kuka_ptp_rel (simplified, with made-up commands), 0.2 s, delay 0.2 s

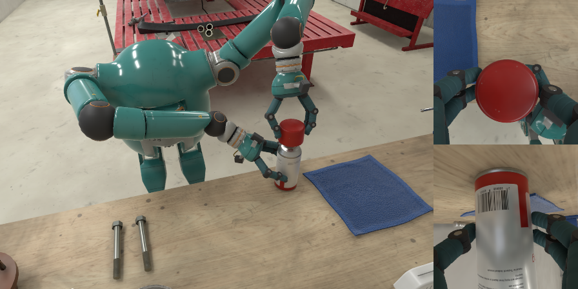R joints 124 17 -91 93 35 -41 -7, 473 308 61, 46 73 -50, -84 54 2, 58, tips 0 -40 145, 12 35 147, -12 35 147. L joints 17 135 21 110 -58 66 -54, 479 312 196, 37 -1 -93, -2 -100 0, 56, tips 0 39 145, 12 -34 146, -12 -36 147. Torso joints 410. Camera 1042 0 653, -77 15 -62, 24 97 -5

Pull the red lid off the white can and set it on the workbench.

R: PTP_REL {A1 0.05, A2 0.12, A3 0.04, A4 0.17, A5 0.02, A6 -0.06, A7 0.01}
R: GRIP(43.2)
L: PTP_REL {A1 0.07, A2 0.01, A3 0.00, A4 0.07, A5 -0.01, A6 0.02, A7 0.07}
L: GRIP(41.6)
